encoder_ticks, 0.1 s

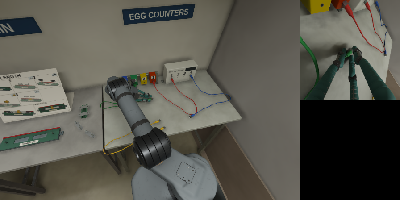R joints -43 27 81 59 144 -77 67, 657 11 23, 12 -76 -63, 10 -63 77, 26. Torso joints 829. Base. Camera 13 152 807, 62 -14 -78, -23 -97 0
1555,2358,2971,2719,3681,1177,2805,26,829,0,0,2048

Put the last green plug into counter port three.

1555,2359,2975,2723,3675,1186,2805,1,828,0,0,2048
